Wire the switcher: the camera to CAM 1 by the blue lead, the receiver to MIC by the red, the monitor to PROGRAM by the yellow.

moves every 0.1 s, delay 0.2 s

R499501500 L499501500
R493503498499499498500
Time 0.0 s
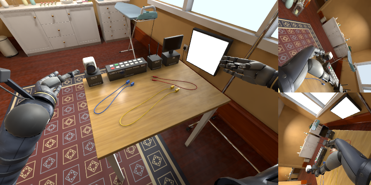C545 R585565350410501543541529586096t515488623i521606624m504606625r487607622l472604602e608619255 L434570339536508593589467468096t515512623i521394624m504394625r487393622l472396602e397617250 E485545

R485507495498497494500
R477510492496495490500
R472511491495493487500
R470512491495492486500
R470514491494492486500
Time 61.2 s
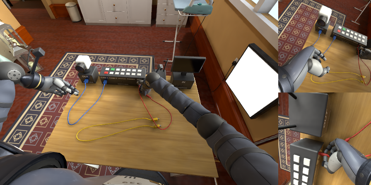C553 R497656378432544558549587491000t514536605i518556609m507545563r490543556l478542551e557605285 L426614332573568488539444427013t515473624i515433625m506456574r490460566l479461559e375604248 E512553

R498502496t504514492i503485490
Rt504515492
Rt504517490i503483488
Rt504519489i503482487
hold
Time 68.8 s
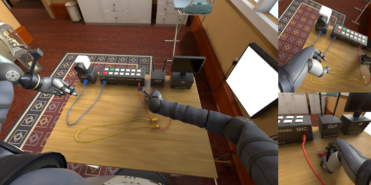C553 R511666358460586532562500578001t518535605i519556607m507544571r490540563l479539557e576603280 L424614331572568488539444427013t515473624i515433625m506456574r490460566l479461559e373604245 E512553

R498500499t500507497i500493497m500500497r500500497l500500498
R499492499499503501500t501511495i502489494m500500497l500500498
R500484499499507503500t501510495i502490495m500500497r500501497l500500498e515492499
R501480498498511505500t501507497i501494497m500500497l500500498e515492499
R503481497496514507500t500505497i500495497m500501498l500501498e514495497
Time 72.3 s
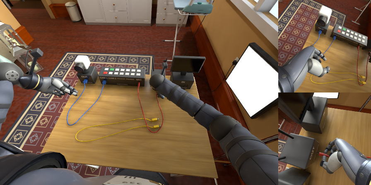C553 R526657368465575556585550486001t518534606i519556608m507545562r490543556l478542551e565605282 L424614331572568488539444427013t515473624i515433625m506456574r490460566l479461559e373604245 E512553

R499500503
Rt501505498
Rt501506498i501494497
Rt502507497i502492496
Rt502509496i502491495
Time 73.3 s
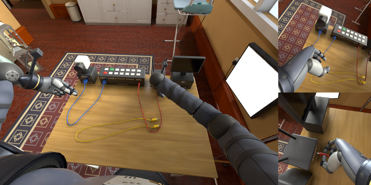C553 R526657371465575556585550486001t518535606i521556608m507545562r490543556l478542551e564604283 L424614332572568488539445427013t515473624i515433625m506456574r490460566l479461559e373604246 E512553

R500499508
R500499509
R500499510
R500499511
R500500508
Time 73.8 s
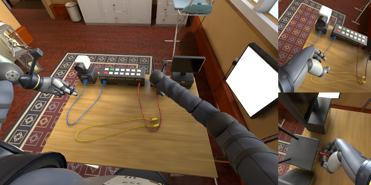C553 R526657373465575556585550486000t516535606i519556607m507545562r490543556l478542551e562603285 L424614332572568488539445427013t515473624i515433625m506456574r490460566l479461559e373604246 E512553

Rt504517491
hold
hold
R500499509
R500499510
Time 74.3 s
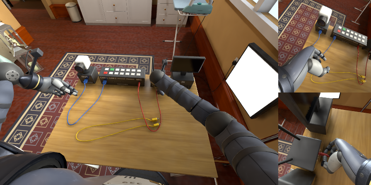C553 R526657375465575556585550486000t516536605i519556608m507545562r490543556l478542551e562603285 L424614332573568488539445427013t515473624i515433625m506456574r490460566l479461559e373604247 E512553

hold
hold
R500501503e510496501
R499502497
R499502495
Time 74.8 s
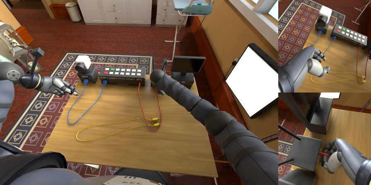C553 R527657375465575556585550486000t514536605i518556608m507545562r490543556l478542551e563602286 L425614332573568488539445427013t515473624i515433625m506456574r490460566l479461559e374604248 E512553

R499502495
Rt503513493i503487492
R498502496
Rt503516491i503486491
Rt503518489i504484489
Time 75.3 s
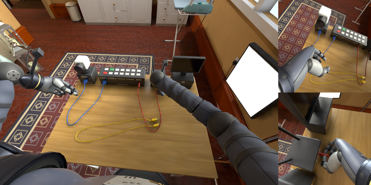C553 R526657373464575556585551487000t516535606i519555608m507545562r490543556l478542551e563603284 L424614332572568488540445427013t515473624i515433625m506456574r490460566l479461559e372604246 E512553

hold
hold
hold
R499501498t502514492i503488492
Rt501505498i501495498
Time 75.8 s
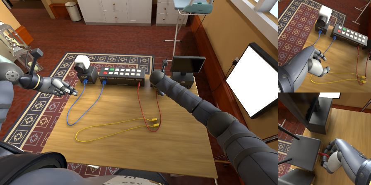C553 R526657373464575556585551487000t517535606i519555608m507545562r490543556l478542551e563603284 L424614331572568488539444427013t515473624i515433625m506456574r490460566l479461559e373604245 E512553

Rt500499500i500501500
Rt500497500i500502500
Rt500496501i499503499
Rt500497500
R499501498t500496500i499505500m500500501
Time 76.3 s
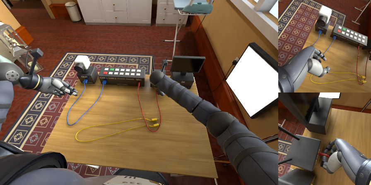C553 R526657373464575556585550487002t516533606i518557608m507545562r490543556l478542551e563603284 L424614331572568488539444427013t515473624i515433625m506456574r490460566l479461559e373604245 E512553

R500497496i499507500m500499505r500499502l500499501
R503492492t501498500m500498507r500498506l501498505
R506484486m500499509r500498504l500498504
R509479482r500498507l500499503
R507481481m499501504l500499505
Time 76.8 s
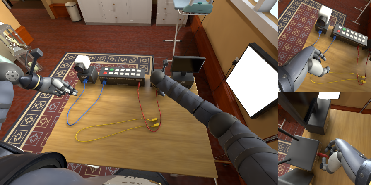C553 R527655371465575556585550487011t516528606i518564608m507544567r490542558l478540552e565603283 L424614331572568488539444427013t515473624i515433625m506456574r490460566l479461559e373604245 E512553

R505486483r500499505
R502492487m500500502r500500502e521497493
R499497491m500500501
R498499495
R499501498
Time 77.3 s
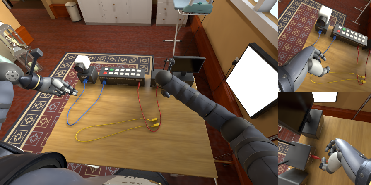C553 R531646362465575556585550487011t517528606i517566608m506544573r490540566l478539559e574604280 L424614331572568488539444427013t515473624i515433625m506456574r490460566l479461559e373604245 E512553

hold
hold
R500494495500495499500
R501486491500490498500
R505482487500486497500
R508482485500484497500
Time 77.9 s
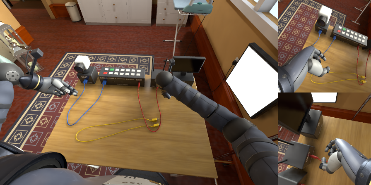C553 R531645360463575555586550489011t517528606i517566608m506543574r490540566l478539559e576603279 L424614331572568488539444427013t515473624i515433625m506456574r490460566l479461559e373604245 E512553

R512483483500483497500
R514483481499482497500e543485481
R517484479499482497500e545483478
R519484478500482497500
R521485477500483497500
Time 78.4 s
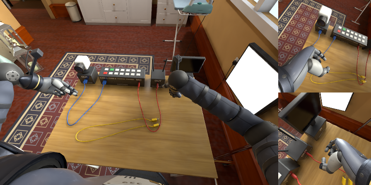C553 R537635352453577542588545515011t517528606i517566608m506543574r490540566l478539559e591598274 L424614331573568488539444427013t515473624i515433625m506456574r490460566l479461559e373604245 E512553

R522485477500483497500
R522486476499482497500
R523487476499482497500
R523488477500482497500
R523488477500482497500
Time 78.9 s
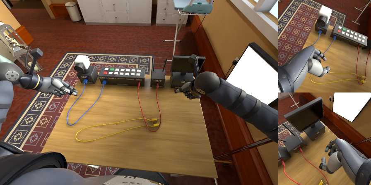C553 R549626339446580525580540544011t517528606i517566608m506543574r490540566l478539559e609590262 L424614331573568488539444427013t515473624i515433625m506456574r490460566l479461559e373604245 E512553

R522488478499483497500e528473461
R520488479499483497500
R518489480500482497500
R517491481500483497500
R515491482499488498500
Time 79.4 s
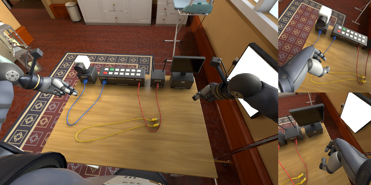C553 R563619326445583507564536568011t517528606i517566608m506543574r490540566l478539559e623579245 L424614331572568488539444427013t515473624i515433625m506456574r490460566l479461559e373604245 E512553

R512491484499494499500
R506495491
hold
hold
hold
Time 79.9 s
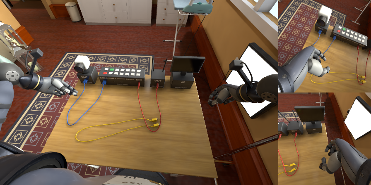C553 R572614318448585498551534579011t517528606i517566608m506543574r490540566l478539559e628571233 L424614332572568488539444427013t515473624i515433625m506456574r490460566l479461559e373604246 E512553

hold
R496501498
R495501498
hold
hold
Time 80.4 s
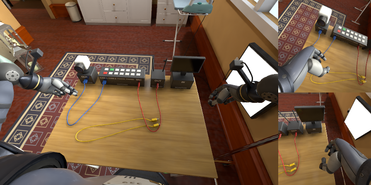C553 R572614318448585498551534579011t517528606i517566608m506543574r490540566l478539559e628571233 L424614331572568488539444427013t515473624i515433625m506456574r490460566l479461559e373604245 E512553

hold
R497499499 L499499499
R497492499e502488493 L499492499e497485519
R497483500e502479493 L498484500e497476519
R497479499e502476493 L498481499e496471519
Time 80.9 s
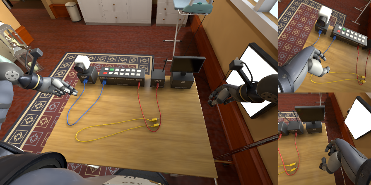C553 R571614317448585497551534579011t517528606i517566608m506543574r490540566l478539559e628572233 L424613331572568488539444427013t515473624i515433625m506456574r490460566l479461559e373604245 E512553

R496482499e502478493 L499483499e496473519
R496487499e502483493 L499487499e496478519
Le496486519
hold
hold
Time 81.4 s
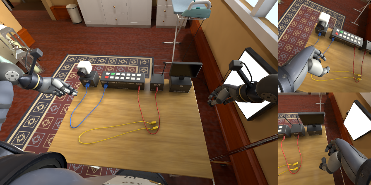C553 R571614318448585498551534579011t517528606i517566608m506543574r490540566l478539559e628572233 L424614331572568488539445427013t515473624i515433625m506456574r490460566l479461559e373605245 E512553

hold
hold
B500500496
B500500485
B500500469
R498501498 L500501500 B500500455
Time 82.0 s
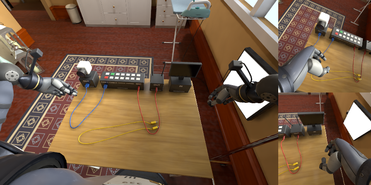C553 R571614317448585497551534579011t517528606i517566608m506543574r490540566l478539559e628571234 L424614331573568488539444427013t515473624i515433625m506456574r490460566l479461559e373604244 E512553

B500500443
R498501498 L501501499 B500500435
L500501499 B500500430
R497500498 B500500429
B500500431
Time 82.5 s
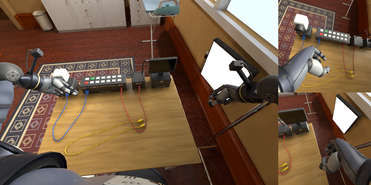C553 R571614317448585497551534579011t517528606i517566608m506543574r490540566l478539559e627571237 L424614332572568488539444427013t515473624i515433625m506456574r490460566l479461559e372604242 E512553

B500500437
B500500446
R495501500 B500500457
B500499471
L497502499 B500499486
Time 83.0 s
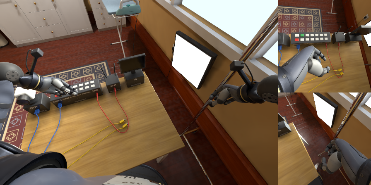C553 R571614317447585498551534579011t517528606i517566608m506543574r490540566l478539559e627571235 L424614332572568488539444427013t515473624i515433625m506456574r490460566l479461559e372604244 E512553

R495501500 L496502499
hold
L498501499
hold
hold
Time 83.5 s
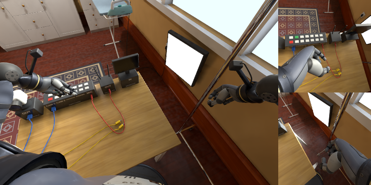C553 R571614317448585497551534579011t517528606i517566608m506543574r490540566l478539559e628571233 L424614331572568488539444427013t515473624i515433625m506456574r490460566l479461559e373604245 E512553

hold
hold
R498500499500500500500 L504515497504499502500 B500500500
L511529494509498504500t500494499i500505499m500500499r500500499
L520538489511498506500t500498500i500501500m500500501r499500500
L526543485512498507500t500494499i500506499m500500499r500500499
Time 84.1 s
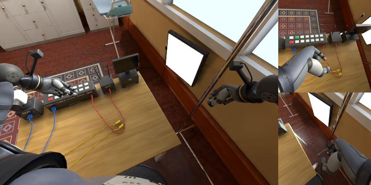C553 R571614317448585498551534579011t517528606i517566608m506543574r490540566l478539559e628571233 L424616331571569490541447426013t515473624i515433625m506456574r490460566l479461559e374605243 E512553

L529545482513498506500t500502501i500498501m500500501r500499500
L530544480513498506500t500495499i500505499m500500499r500500499
L531541479513498506500t500503501i500498501m500500501r500500501
L532539478513498506500
L533538476513497507500
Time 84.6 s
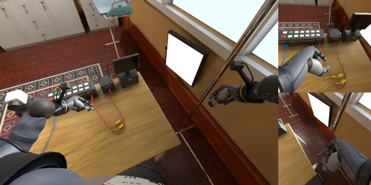C553 R572614317447585498551534579011t517528606i517566608m506543574r490540566l478539559e628571233 L438639324562578510550470418008t515469624i516436625m506456574r490460566l479461559e384613223 E512553

L533536476513497507500e567522467
L527528480511498506500e555516476
L519520485507499504500e540512489
L510513490504499502500e526511499
L503508494e517511506
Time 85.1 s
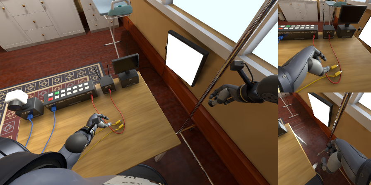C553 R571614317447585498551534579011t517528606i517566608m506543574r490540566l478539559e627571233 L456657314552580531555496417011t515471625i516435626m506456574r490460567l479461559e406618202 E512553

L499505497e515512508
Le516512509
hold
hold
hold
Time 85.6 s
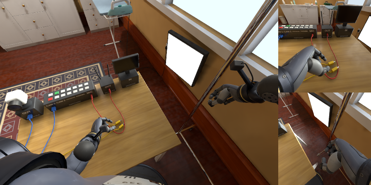C553 R571614317447585498551534579011t517528606i517566608m506543574r490540566l478539559e628571233 L460659311550580534556500417011t515471625i516435626m506456574r490460567l479461559e408617200 E512553

hold
L497503499
L496504498
hold
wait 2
L502506506499497500500e524520515
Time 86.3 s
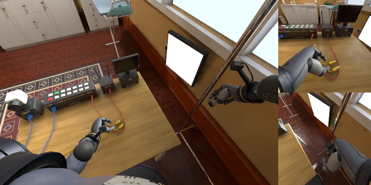C553 R572614317447585498551534579011t517528606i517566608m506543574r490540566l478539559e628571233 L460660311550580534556500417011t515471625i516435626m506456574r490460567l479461559e407617200 E512553

L506510512499493500500e530525522
L507516514500492500500e531525523
L505522511500493500500e527522523
L503522506500496500500e517517521
L500518502e509513519
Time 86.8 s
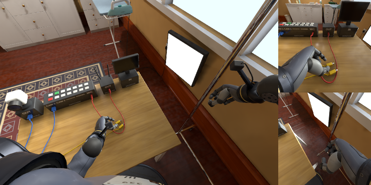C553 R572614317447585498551534579011t517528606i517566608m506543574r490540566l478539559e627571233 L462665316547580538563500422011t515471625i516435626m506456574r490460567l479461559e412622204 E512553

L498512500e509510515
L498507499
L498504499
hold
Lr500500499
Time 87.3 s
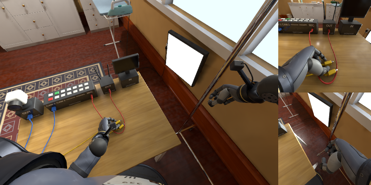C553 R572614317447585498551534579011t517528606i517566608m506543574r490540566l478539559e628571233 L463671317546580539565500424011t515471625i516435626m506456574r490460567l479461559e411624209 E512553

Lt500494500i500506500
hold
Lt500494500i500506500
Lt500495500i501506500
Lt500499500i501506500
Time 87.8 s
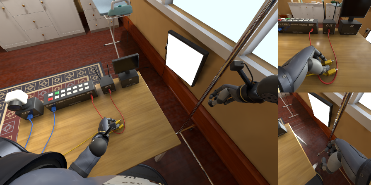C553 R572614317447585498551534579011t517528606i517566608m506543574r490540566l478539559e628571233 L463671317546580539565500424004t515467625i516440626m506456574r490460566l479461559e411624209 E512553

Lt500495498i501506498m500500499
Lt501489497i502511496m500500497r500499498l500500498
Lt501484495i502514494r500500497
Lm500500497l501500497
Lm500500497r500500497
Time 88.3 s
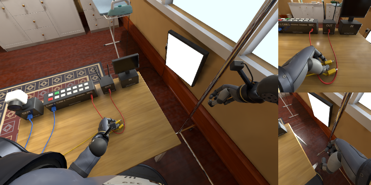C553 R572614317447585498551534579011t517528606i517566608m506543574r490540566l478539559e628571233 L463671317546580539565500424001t515466625i516443626m506456573r490460566l479461559e411624209 E512553

Li502513496m500500497r500500497l501499498
Lm500500497r500500497l500500498
hold
Lm500500497r500500497l500500498
hold
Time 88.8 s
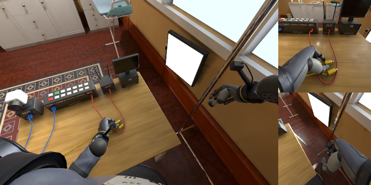C553 R572614317447585498551534579011t517528606i517566608m506543574r490540566l478539559e628571233 L463671317546580539565500424000t514465625i516443626m506456568r490460561l479460555e411624209 E512553

L499502499
Lm500500497r500499498l500499498
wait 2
L500495502499497497500t502481494i503518493m500499499r499499499l500499499e512511514
L502489505498494493500t502480493i503519492m500499499e513513517
L503488507497492489500r499499499e515514518
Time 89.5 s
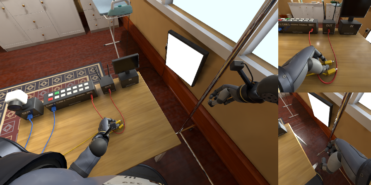C553 R572614317447585498551534579011t517528606i517566608m506543574r490540566l478539559e628571233 L464671317546580539565500424001t514465625i516443626m507456564r491459557l479459552e411624209 E512553

L504490508496491486500r500498499e520515518
L504491510495491485500e520515522
L504493511495490486500e519515525
L505494513496490486500e523516525
L506495514496490485500e524516527
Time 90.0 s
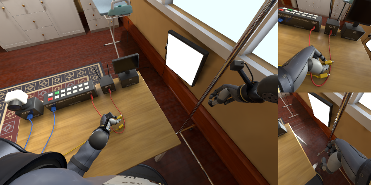C553 R572614317447585498551534579011t517528606i517566608m506543574r490540566l478539559e628571233 L467664322556572541573480435000t514465625i516444626m507455563r490457556l478458551e411626214 E512553

L506495515495490485500e521516530
L506496516495490486500e519515533
L506497517495490486500e520513534
L507498518496490486500e520512534
L507498519496490486500e521512534
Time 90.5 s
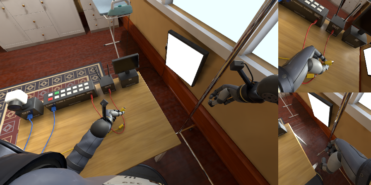C553 R572614317447585498551534579011t517528606i517566608m506543574r490540566l478539559e628571233 L472659331565559548575455452000t514465625i516444626m507455563r490457556l478459551e413630224 E512553

L507500519495490485500e527512531
L507500519495490485500e528510530
L507501520496490486500e524508532
L507501520496490486500e521506534
L507502520495490485500e521505533
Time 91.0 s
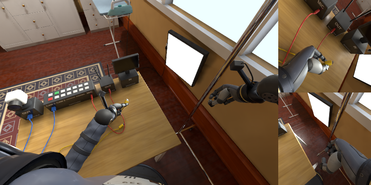C553 R572614317447585498551534579011t517528606i517566608m506543574r490540566l478539559e628571233 L477657342570544556567431471000t514465625i516444626m507455563r490457556l478459551e417633235 E512553

L506503521495490485500e528506529
L506503521496490486500e534506525
L506503520496490486500
L506504519496490485500
L505506519495490485500
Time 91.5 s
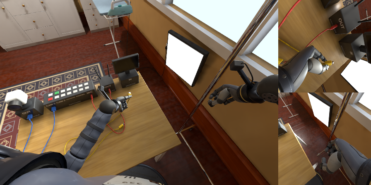C553 R572614317447585498551534579011t517528606i517566608m506543574r490540566l478539559e628571233 L482657354568530567549414489000t513465625i516444626m507455563r490457556l478459551e422635246 E512553

L504506519495490486500t504480493
L504506518496490486500
L503507517496490485500
L502508516495490485500e528498519
L501508515495490486500e527497519
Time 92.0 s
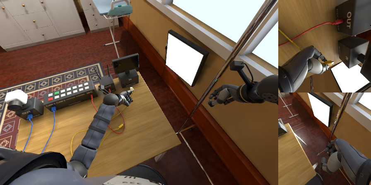C553 R572614317447585498551534579011t517528606i517566608m506543574r490540566l478539559e628571233 L485658365561518577524403504000t514465625i516444626m507455563r490457556l478459551e434636252 E512553

L499509516497492490500e524496520
L498510515498495493500
L497509512499497496500
L496507508
L496505504
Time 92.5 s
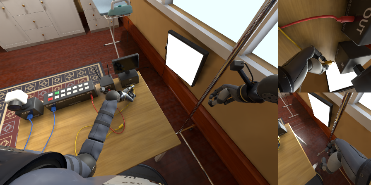C553 R571614317447585498551534579011t517528606i517566608m506543574r490540566l478539559e628571233 L486662375551511585501401513000t514465625i516444626m507455563r490457556l478459551e440635258 E512553

hold
hold
hold
hold
L498503503499500496500
L497505507499499492500
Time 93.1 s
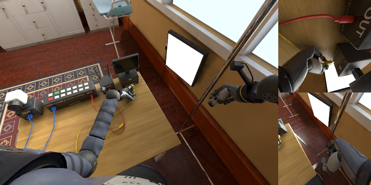C553 R571614317447585498551534579011t517528606i517566608m506543574r490540566l478539559e628571233 L485664378551511586500401513000t514465625i516444626m507455563r490457556l478459551e440635260 E512553

L496504509500499494500
L496503507
L496502505
L496501504
L496501504
